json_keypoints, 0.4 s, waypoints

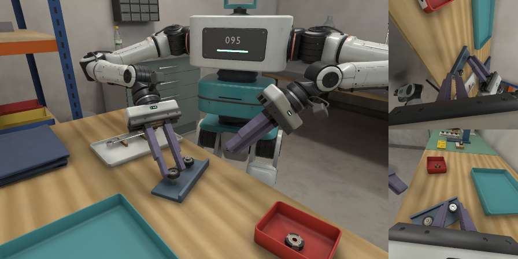R 526 -37 852, 46 58 -67, 78 -63 0, 31. L 417 79 875, 32 -67 -67, 55 -45 71, 12. Base. Camera 964 186 1175, -85 -33 -42, -36 93 0
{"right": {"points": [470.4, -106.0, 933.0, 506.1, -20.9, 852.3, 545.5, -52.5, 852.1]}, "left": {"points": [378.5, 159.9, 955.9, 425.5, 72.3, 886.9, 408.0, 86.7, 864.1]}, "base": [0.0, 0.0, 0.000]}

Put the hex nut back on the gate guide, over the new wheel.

{"right": {"points": [470.6, -106.3, 922.7, 509.6, -23.7, 841.9, 542.5, -50.3, 841.8]}, "left": {"points": [378.5, 160.0, 955.9, 424.8, 73.0, 885.8, 408.8, 86.1, 865.2]}}
